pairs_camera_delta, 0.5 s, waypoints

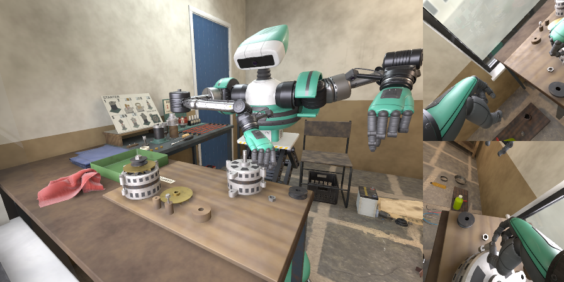R 176 95 672, 6 96 26, 38 22 -90, 1, tips 17 35 106, 19 57 108, 7 44 63, -10 41 57, -21 41 52. L 404 6 495, 5 97 25, 72 -21 66, 19, tips 15 -23 124, 15 -71 125, 6 -44 74, -10 -40 66, -21 -39 60. Base. Camera 371, -5 -97 -25

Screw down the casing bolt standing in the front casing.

R: position x=+1 y=+0 z=+2 rotation rx=+0.8 ry=+12.8 rz=+3.4 grip=-1 thumb thumb_x=+0 thumb_y=-1 thumb_z=+0 index index_x=+0 index_y=+0 index_z=+0 ring ring_x=+0 ring_y=+0 ring_z=-1 little little_x=+0 little_y=+0 little_z=+0 | L: position x=+0 y=+0 z=+1 grip=+1 thumb thumb_x=+0 thumb_y=+0 thumb_z=+0 index index_x=+0 index_y=+0 index_z=+0 middle middle_x=+0 middle_y=+0 middle_z=+0 ring ring_x=+0 ring_y=+0 ring_z=-1 little little_x=+0 little_y=+0 little_z=+0 | base forward=+0 left=-1 turn_left=+0.0
